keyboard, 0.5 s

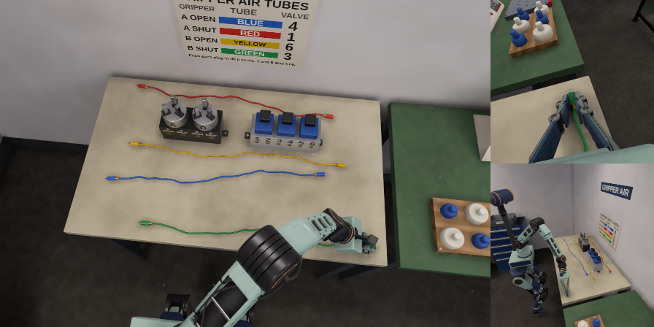R 407 1162 198, 65 76 -7, -11 0 -99, 13. Base. Camera 1186, 1 92 38, 100 -1 0

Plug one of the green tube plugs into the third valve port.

> a11 r24 w11 q4 x13
